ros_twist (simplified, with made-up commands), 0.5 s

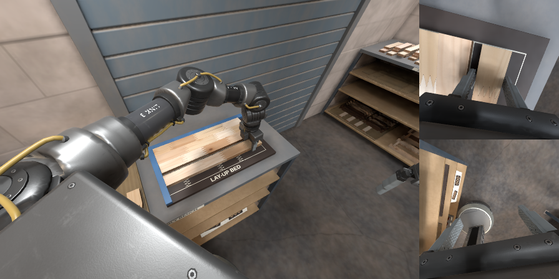R 506 -330 231, 0 0 -100, 0 -100 0, 110. L 659 116 36, 12 -8 -99, -55 -84 0, 54. Base. Head 29 49. Camera 119 38 647, 58 32 -75, 48 -88 0

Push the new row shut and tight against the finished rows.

right_twist: {linear: {x: -0.001, y: 0.000, z: 0.000}, angular: {x: 0.00, y: 0.00, z: 0.00}}
right_gripper: {position: 0.110}
left_twist: {linear: {x: -0.100, y: 0.016, z: 0.068}, angular: {x: 0.04, y: 0.06, z: 0.00}}
left_gripper: {position: 0.054}
cmd_vel: {linear: {x: 0.000, y: 0.000}, angular: {z: -0.002}}
head: {pan: 0.00, tilt: 0.00}
